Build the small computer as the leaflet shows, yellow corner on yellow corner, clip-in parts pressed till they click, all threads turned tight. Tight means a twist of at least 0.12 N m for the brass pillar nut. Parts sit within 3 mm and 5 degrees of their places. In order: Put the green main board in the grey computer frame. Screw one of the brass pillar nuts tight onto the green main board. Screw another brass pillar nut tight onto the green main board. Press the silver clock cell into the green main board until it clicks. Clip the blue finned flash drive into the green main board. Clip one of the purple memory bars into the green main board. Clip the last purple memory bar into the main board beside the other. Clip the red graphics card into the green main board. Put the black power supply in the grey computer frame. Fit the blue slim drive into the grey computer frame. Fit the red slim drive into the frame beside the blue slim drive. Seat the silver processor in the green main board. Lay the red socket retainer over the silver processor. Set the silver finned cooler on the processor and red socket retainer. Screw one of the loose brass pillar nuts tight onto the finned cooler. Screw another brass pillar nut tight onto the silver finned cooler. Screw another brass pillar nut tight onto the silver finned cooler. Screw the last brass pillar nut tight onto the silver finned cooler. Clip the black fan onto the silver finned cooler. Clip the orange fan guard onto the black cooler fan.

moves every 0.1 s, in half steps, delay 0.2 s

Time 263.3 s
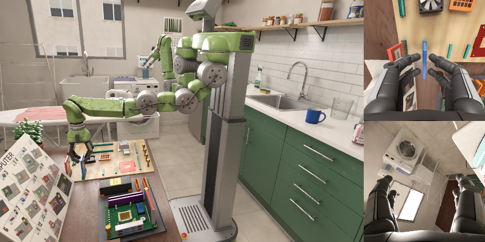C520 R444537683456562565444539426126t518426647i518574647m482574647r482426647e487570620 L387631474500600500596500527016t518516647i518484647m482484647r482516647e464563483

hold
Lt500495500i500505500m500505500r500495500
hold
Lt500494500i500505500m500505500r500495500
Lt500494500i500506500m500505500r500495500
Lt500495500i500505500m500505500r500495500
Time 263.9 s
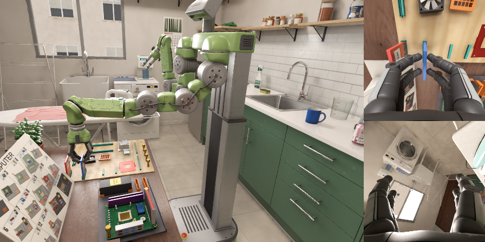C520 R444537683456562565444539426126t518426647i518574647m482574647r482426647e486570620 L387631474500600500596500527007t518511647i518488647m482489647r482512647e464563484

Lt500500499i500501500m500501500r500495500
L503500499t500491496i500513494m500512495r500488495
Lt500483491i500524486m500524487r500477487
Lt500477487i500532480m500532480r500469480
hold
